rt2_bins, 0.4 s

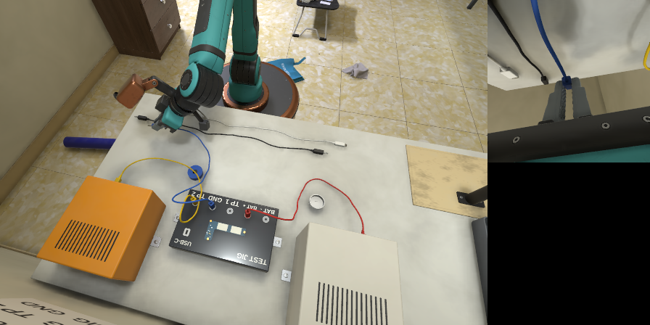R 631 -128 58, 12 -71 -70, 99 16 0, 11. Camera 998 235 607, -48 -13 -87, -25 97 -1

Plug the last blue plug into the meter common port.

0 140 126 161 128 127 183 255
